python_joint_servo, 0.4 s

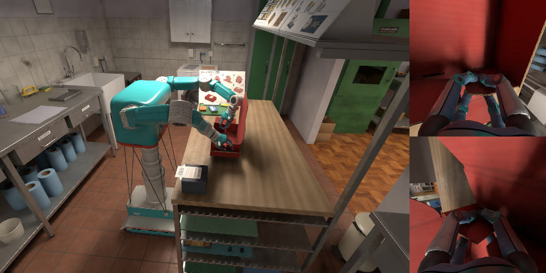R joints 107 51 -116 116 35 -55 -26, 559 -170 36, 75 6 -66, -54 62 -56, 2, tips 0 -7 122, 6 0 123, 0 8 123, -6 0 122. L joints 99 24 -94 54 -55 94 -88, 497 80 41, -38 -1 -92, -64 -72 27, 1, tips 0 8 122, 7 0 122, 0 -7 123, -7 0 122. Torso joints 374. Base. Camera 479 -1111 688, -7 85 -52, 100 10 3
right.servo_j([1.869, 0.887, -2.026, 2.018, 0.617, -0.957, -0.450])
right.gripper.move(0.002)
right.move_thumb(0.000, -0.007, 0.122)
right.move_index(0.006, 0.000, 0.123)
right.move_middle(0.000, 0.008, 0.123)
right.move_ring(-0.006, 0.000, 0.122)
left.servo_j([1.731, 0.420, -1.634, 0.937, -0.960, 1.643, -1.540])
left.gripper.move(0.001)
left.move_thumb(0.000, 0.008, 0.122)
left.move_index(0.007, 0.000, 0.122)
left.move_middle(0.000, -0.007, 0.123)
left.move_ring(-0.007, 0.000, 0.122)
torso.move(0.374)
base.move(0.000, 0.000, 0.000)

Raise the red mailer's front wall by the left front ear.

right.servo_j([1.843, 0.878, -2.028, 2.020, 0.567, -0.972, -0.423])
right.gripper.move(0.000)
right.move_thumb(0.000, 0.015, 0.104)
right.move_index(-0.028, 0.001, 0.092)
right.move_middle(0.000, -0.026, 0.092)
right.move_ring(0.026, 0.000, 0.093)
left.servo_j([1.796, 0.567, -1.659, 1.269, -1.100, 1.412, -1.370])
left.gripper.move(0.009)
left.move_thumb(0.000, 0.013, 0.122)
left.move_index(0.012, 0.000, 0.123)
left.move_middle(0.000, -0.012, 0.124)
left.move_ring(-0.011, 0.000, 0.122)
